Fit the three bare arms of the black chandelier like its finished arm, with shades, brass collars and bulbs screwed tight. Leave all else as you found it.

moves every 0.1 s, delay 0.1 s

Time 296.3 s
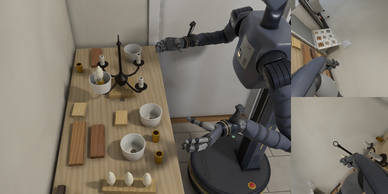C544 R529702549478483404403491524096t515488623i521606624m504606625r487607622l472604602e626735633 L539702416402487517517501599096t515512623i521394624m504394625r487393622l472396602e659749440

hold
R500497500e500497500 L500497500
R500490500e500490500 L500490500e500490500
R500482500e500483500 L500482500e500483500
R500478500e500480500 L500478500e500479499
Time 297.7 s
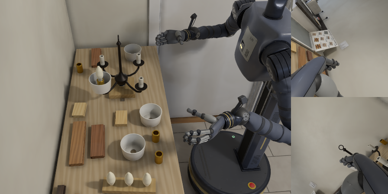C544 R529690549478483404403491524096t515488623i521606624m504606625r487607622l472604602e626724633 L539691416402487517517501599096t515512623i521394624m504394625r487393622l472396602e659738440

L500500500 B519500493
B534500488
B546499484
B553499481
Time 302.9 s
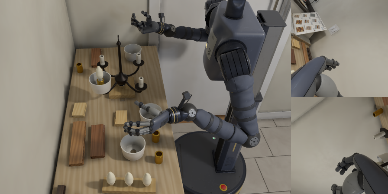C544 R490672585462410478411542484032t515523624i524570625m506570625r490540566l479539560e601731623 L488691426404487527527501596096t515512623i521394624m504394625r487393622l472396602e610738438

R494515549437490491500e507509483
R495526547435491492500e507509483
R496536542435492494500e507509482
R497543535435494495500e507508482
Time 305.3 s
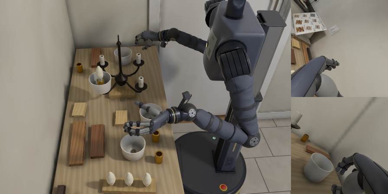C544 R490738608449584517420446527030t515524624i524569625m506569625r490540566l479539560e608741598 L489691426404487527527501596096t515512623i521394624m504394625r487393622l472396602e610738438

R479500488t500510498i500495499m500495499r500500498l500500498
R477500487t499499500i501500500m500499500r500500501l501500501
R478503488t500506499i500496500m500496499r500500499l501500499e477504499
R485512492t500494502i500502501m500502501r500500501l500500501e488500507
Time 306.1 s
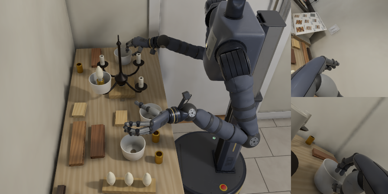C544 R478747601449584517420446527026t515527625i524567626m506567625r490540566l479539560e599744594 L488691426404487527527501596096t515512623i521394624m504394625r487393622l472396602e610738438

R500512500e503499503
R500506501
R500502501
hold
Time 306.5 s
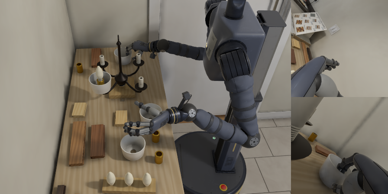C544 R478751601449584517420446527026t515527624i524567626m506567625r490540566l479539560e599744595 L488691426404487527527501596096t515512623i521394624m504394625r487393622l472396602e610738438

hold
Rt500504500i500495500m500496500
Rt500505500m500495500
Rt500505500i500494500m500495500
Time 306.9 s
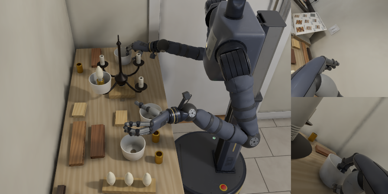C544 R478752601449584517420446527022t515528624i524565626m506565625r490540566l479539560e599744595 L488691426404487527527501596096t515512623i521394624m504394625r487393622l472396602e610738438

Rt500504500i500494500m500495500
Rt500504500i500494500m500495500
Rt500504500i500494500m500495500
Rt500504500i500494500m500495500
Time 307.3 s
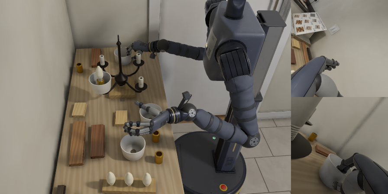C544 R478751601449584517420446527010t515534624i524558626m506559626r490540566l479539560e599744595 L488691426404487527527501596096t515512623i521394624m504394625r487393622l472396602e610738438

Rt500504500i500494500m500495500
Rt499500500i500498499m500495500
Rt500503499i499496498m500499499
Rt501510497i498494498m500497498r500500498l500500499
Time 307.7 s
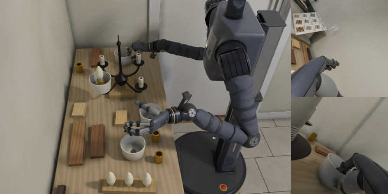C544 R478751601449584517420446527005t515534625i524554626m506554626r490540566l479539560e599744595 L488691426404487527527501596096t515512623i521394624m504394625r487393622l472396602e610738438

Rt502516495i498493498m500494496r500500497l501500497
Rt502517494i498492497m500493496
Rt502517494m499492496r500500497l501501497
R500498500500500500500r500500497l501500497
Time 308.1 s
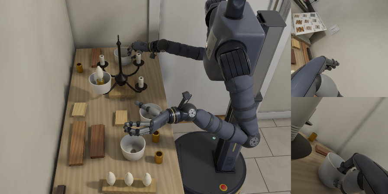C544 R478752601449584517420446527001t515537624i523552625m507554625r490540563l479539557e599744595 L488691426404487527527501596096t515512623i521394624m504394625r487393622l472396602e610738438

R500492500l500500498
R500483500r500500497l500500498
R500474500
R499465498r500501497l500501498
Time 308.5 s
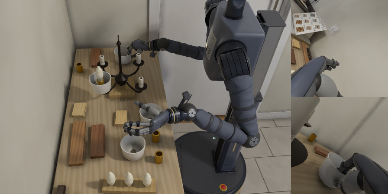C544 R478747601449585517420447527001t515537624i523552625m506554625r490540560l479540554e597744597 L488691426404487527527501596096t515512623i521394624m504394625r487393622l472396602e610738438

R496458494500498500500
R493454489500497500500
R491452485500496500500i499494498r500501498l500501498e462497510
R489454482500495501500e457495507
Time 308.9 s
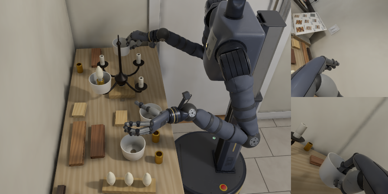C544 R475728597449585516419447525001t515537624i523552625m506554625r490541558l478540552e584743601 L488691426404487527527501596096t515512623i521394624m504394625r487393622l472396602e610738438

R485458477500494501500e453495501
R481464470500493500500r499502499e452493496
R478471465500490500500e456491494
R476479462500486501500
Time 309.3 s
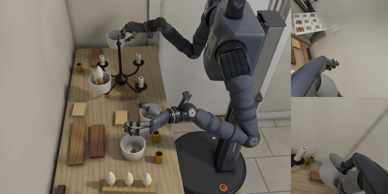C544 R468711586447584510417446516001t515537624i524552625m506554625r490542556l478541551e563740599 L488691426404487527527501596096t515512623i521394624m504394625r487393622l472396602e610738438

R476486462500484501500
R477490465500485501500
R480495470500488501500
R485499476499491501500
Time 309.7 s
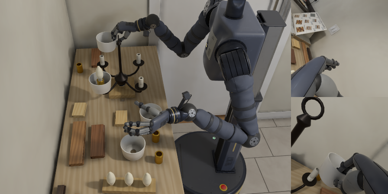C544 R458706569446584499416446498001t515537624i524552625m506554625r490543556l478541551e552736597 L488691426404487526527501596096t515512623i521394624m504394625r487393622l472396602e610738438

R490503483499494500500
R494506490500496500500
R497505496500498501500
R500502499
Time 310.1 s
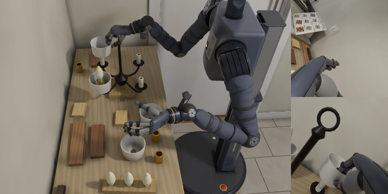C544 R454708562447585495416447491001t515537624i524552625m506554625r490543556l478541551e550736596 L488691426404487527527501596096t515512623i521394624m504394625r487393622l472396602e610738438

hold
hold
hold
R501502501
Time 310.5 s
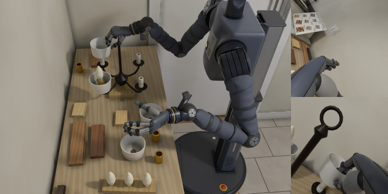C544 R454708562446584494416446491001t515537624i524552625m506554625r490543556l478541551e550736596 L488691426404487527527501596096t515512623i521394624m504394625r487393622l472396602e610738438

R501504501
R501504501
R501504501
R501505501
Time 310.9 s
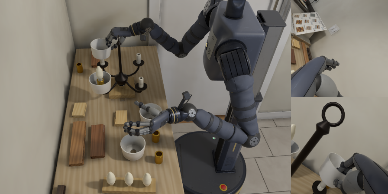C544 R454710563447584494416446491001t515537624i524552625m506554625r490543556l478541551e552736596 L488691426404487527527501596096t515512623i521394624m504394625r487393622l472396602e610738438

R501505501
R501504501
R501504501
R500505500
